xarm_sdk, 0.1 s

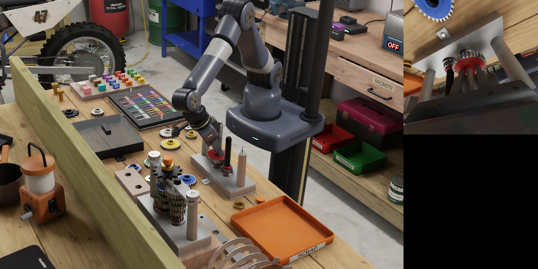R 451 172 91, -47 18 -86, -35 -94 0, 27. Base. Camera 1472 1212 959, -59 -65 -49, -75 66 3
arm.set_servo_cartesian([451.3, 171.8, 90.7, 180.0, 30.2, -20.6])
arm.set_gripper_position(206)
base.move(0.0, 0.0, 0.0)

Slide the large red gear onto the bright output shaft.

arm.set_servo_cartesian([452.1, 171.7, 71.9, 179.9, 30.2, -20.7])
arm.set_gripper_position(284)
